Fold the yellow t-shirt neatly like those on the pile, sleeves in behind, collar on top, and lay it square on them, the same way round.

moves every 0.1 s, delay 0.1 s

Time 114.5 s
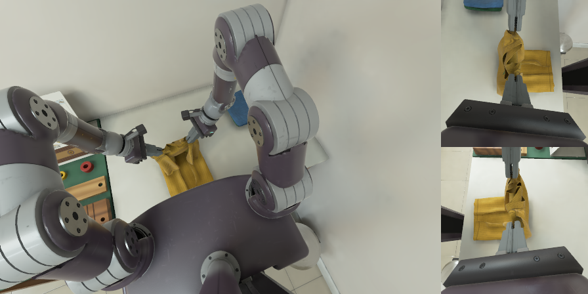C565 R470672339447582479448487584004e509559333 L444673325553582519524507403004e423561290

R509518480502492498500 L509518480501507503500
R509518481502493498500 L509518481501508503500
R509516482502493499500 L508517482501508503500
R509516482503492499500 L508516482501508503500
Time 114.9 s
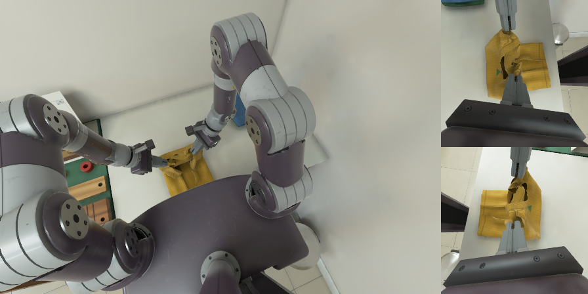C565 R474680331451584476438486577004e507564334 L447681317552584515513509401004e425566291

R508515483503492499500 L508515483501508503500
R507514484503491499500 L507513484501509503500
R507514485503491499500 L507513485502509503500
R507514485503490499500 L507514485502510503500
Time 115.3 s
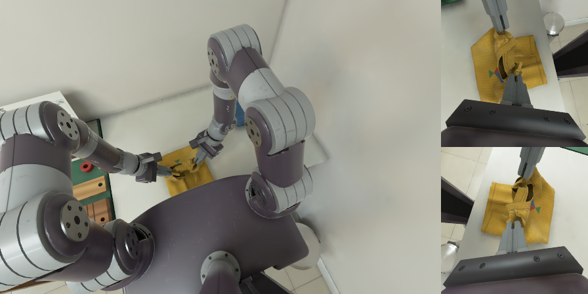C565 R477688323456586474427484567004e505569333 L451688310550586509498512401004e426570291

R507513486503490499500 L506514486502510503500
R506513487504490499500 L506513487502510503500
R506513488504490499500 L506512488502510503500
R506512489503490499500 L505512488502510503500
